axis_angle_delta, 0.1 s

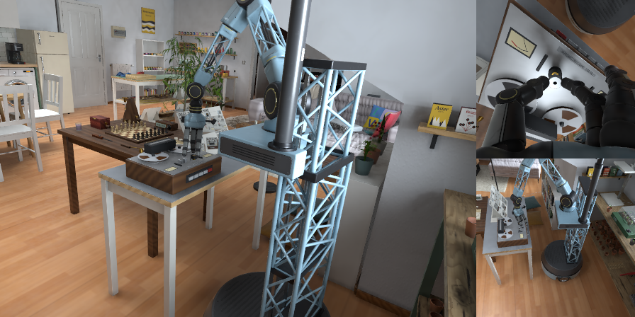R 559 -31 164, 0 0 -100, -62 78 0, 21, tips 0 -24 176, 30 98 176, 0 20 178, -30 103 173. Base. Camera -507 1002 630, 57 -75 -33, -78 -63 8

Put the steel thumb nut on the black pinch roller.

position: 0.0 0.0 -0.2; gripper: 0.6; thumb: 0.0 1.1 -0.4; index: 0.0 0.0 0.0; middle: 0.0 -1.7 -0.6; ring: 0.0 0.5 -0.3
base: 0.0 0.0 0.0
